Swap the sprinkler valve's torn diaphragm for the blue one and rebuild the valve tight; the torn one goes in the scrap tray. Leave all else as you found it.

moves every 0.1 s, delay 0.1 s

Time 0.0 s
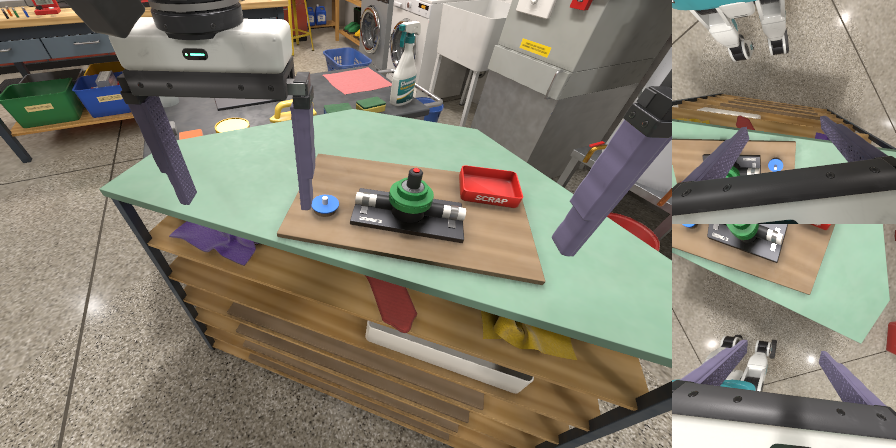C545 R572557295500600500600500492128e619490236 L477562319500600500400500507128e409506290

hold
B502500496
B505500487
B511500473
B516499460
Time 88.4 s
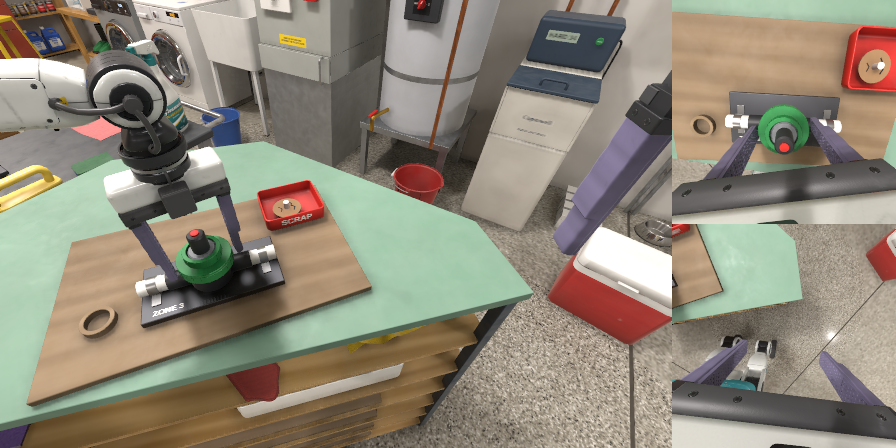C545 R572557295500600500600500492128e619490236 L451601328500600500578500563093e391523284

L500500500500445500500
L500500500500444500500
L500500500500448500473e502494500
L500500500500468500500
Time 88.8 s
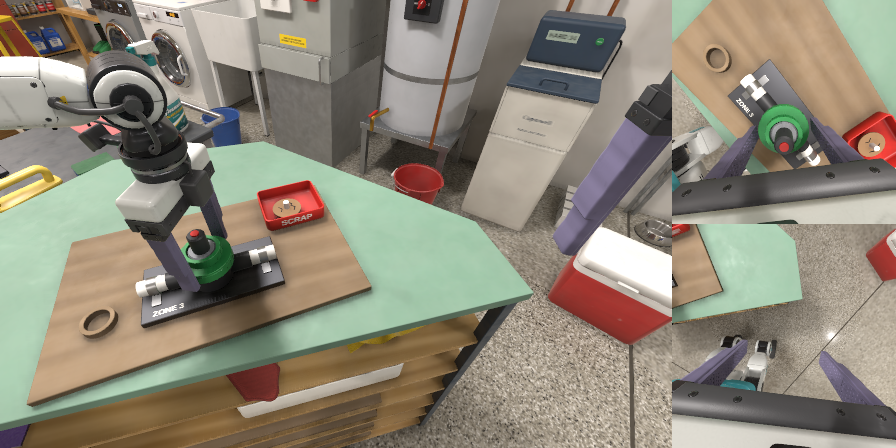C545 R572557295500600500600500492128e619490236 L451601328500600501506499600093e391521284

hold
hold
L500500500499500500500
hold
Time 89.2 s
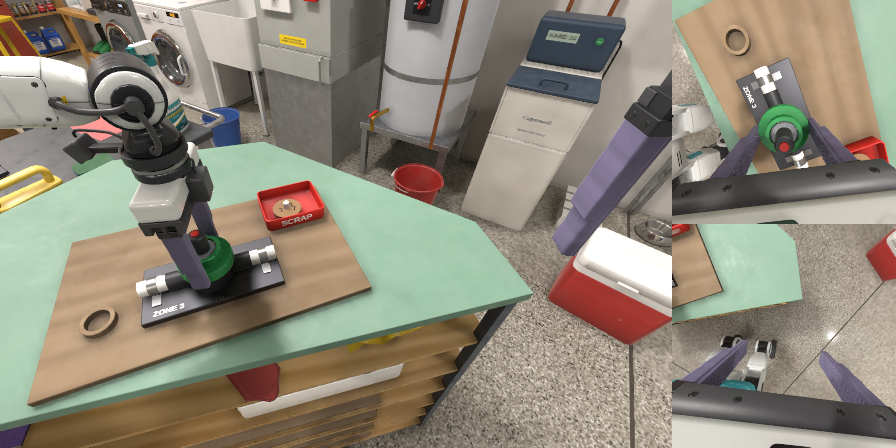C545 R572557295500600500600500492128e619490236 L451601328500600501487499599083e392520284

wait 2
L500500500500522500500
L500500500500544500500
L500500500500552500500
L500500501500552500500e501501501
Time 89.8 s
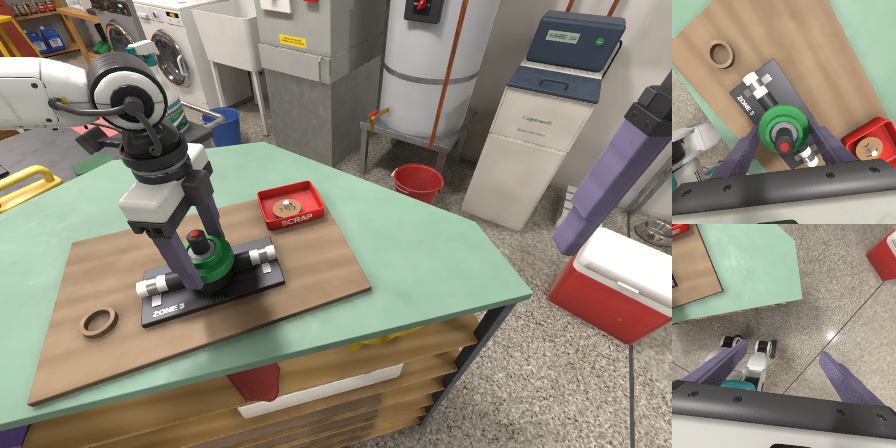C545 R572557295500600500600500492128e619490236 L451601328500600501519499598083e391521284

L500500501500552500500
L500500501500552500500
L500500501500552501500
L500500501500552501500
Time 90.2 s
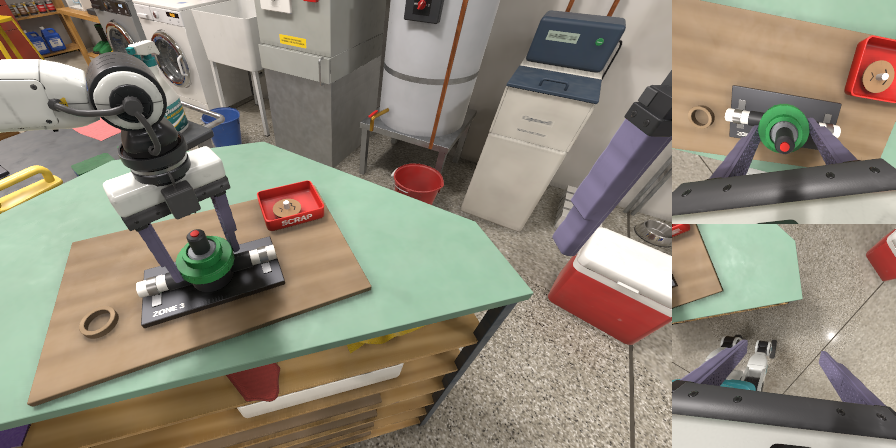C545 R572557295500600500600500492128e619490236 L451601328501600500583499555083e391522284

L500500501500552501500
L500500501500552501500e501500501
L500500501500552500500
L501500501501553500500
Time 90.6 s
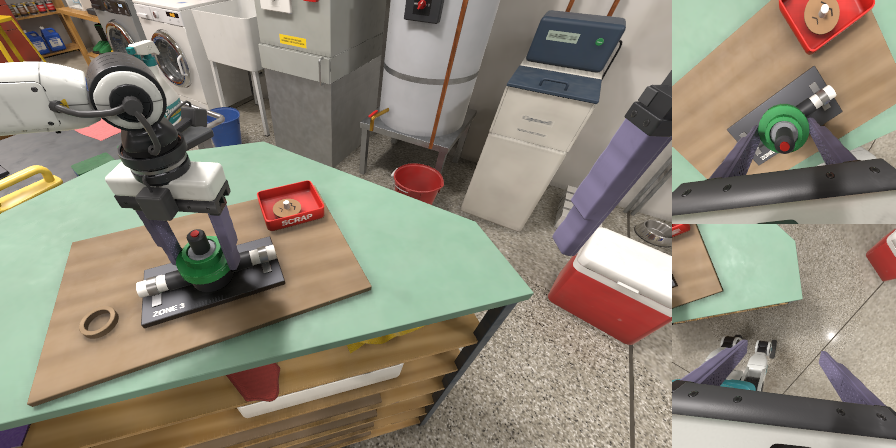C545 R572557295500600500600500492128e619490236 L451601328501600500598499480083e390524284

L501500501501553500500
L501500501501552500500
L501500501501552500500e501500501
L501500501501552500500
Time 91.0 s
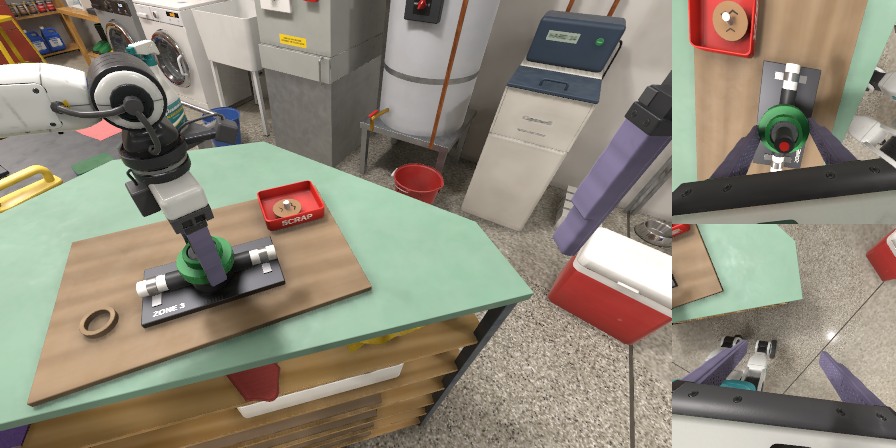C545 R572557295500600500600500492128e619490236 L451602328500600499555499416083e390526284

L501500501501552500500
L501500501501552500500
L501500500501553500500
L501500500501553500500e500501500
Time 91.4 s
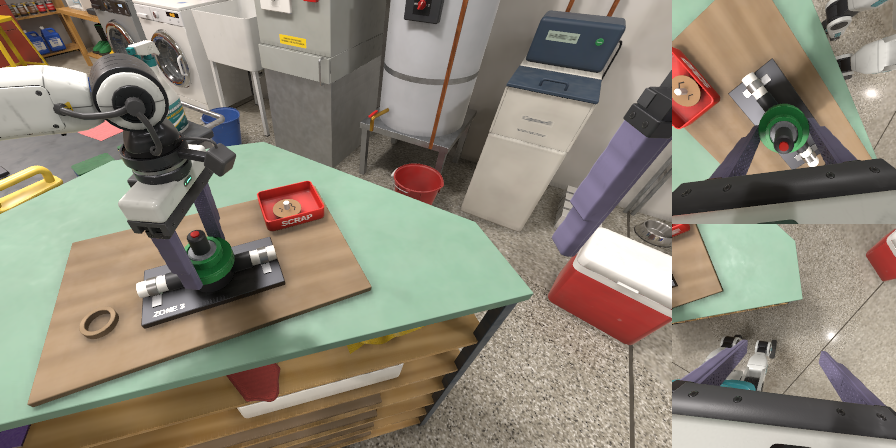C545 R572557295500600500600500492128e619490236 L451602328500600499479499402083e390527285

L501500500501552500500
L501500500500552500500
L501500500500552499500
L501500500500550499500e499500499
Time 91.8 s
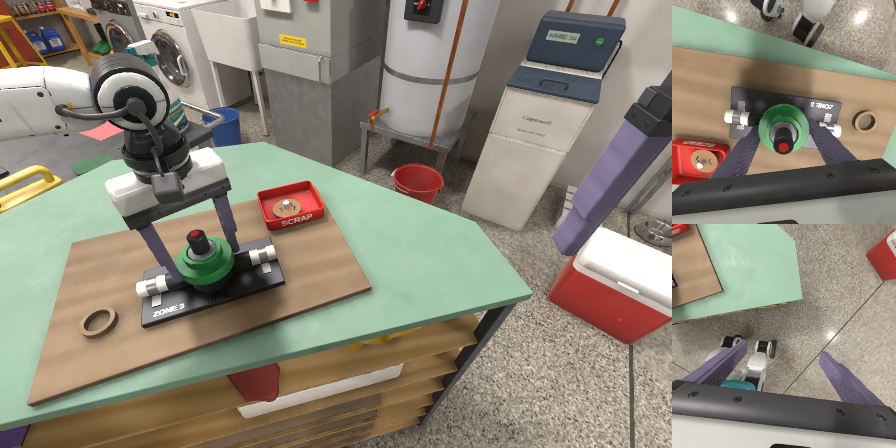C545 R572557295500600500600500492128e619490236 L451602328499600500416499446083e390528285

L501500500500540499500
L501500500500528499500
L501500500500522499500
L500500500500522499500
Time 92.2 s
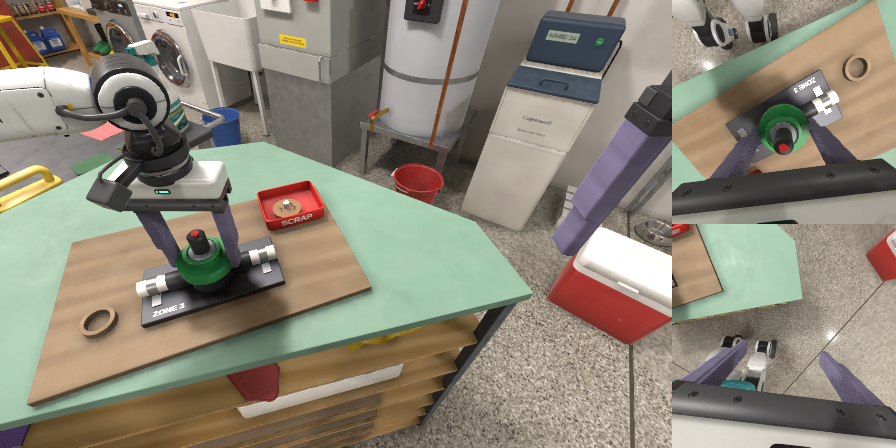C545 R572557295500600500600500492128e619490236 L451602328499600500400499504083e390528285

L500500500500522499500
L500500500500522499500
L500500500500524499500
L500500500500494500500
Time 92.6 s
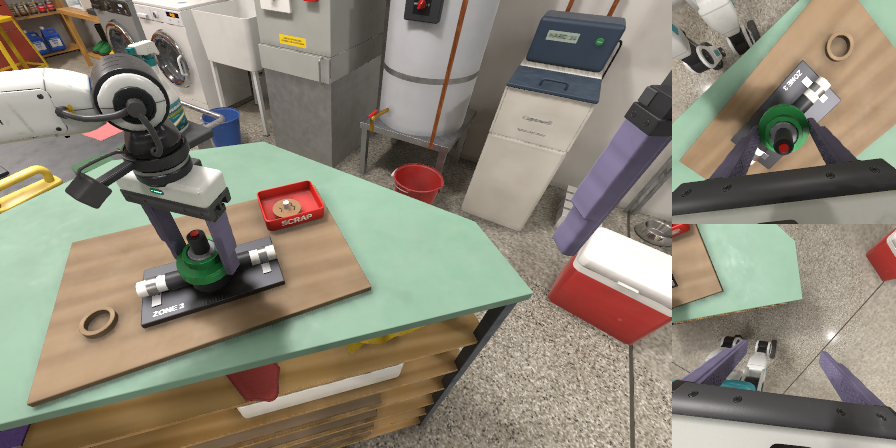C545 R572557295500600500600500492128e619490236 L451602328500600500406500533084e390529285

hold
hold
hold
hold
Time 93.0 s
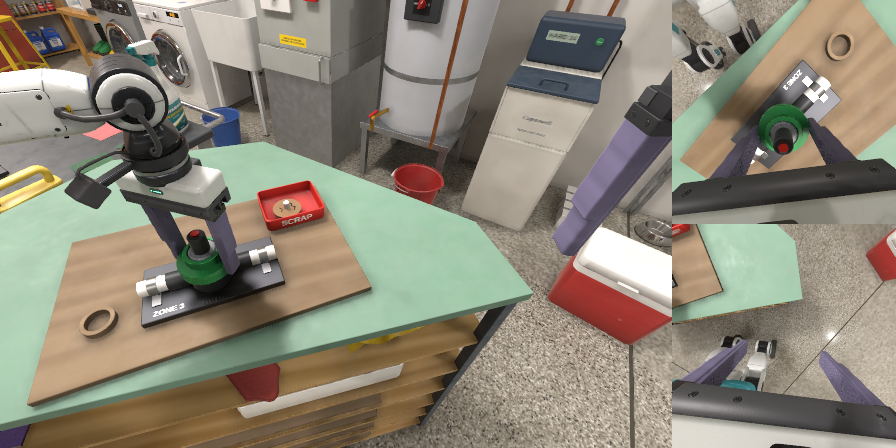C545 R572557295500600500600500492128e619490236 L451602328500600500404500529083e390530285

L500500499500498501521
hold
hold
hold
hold
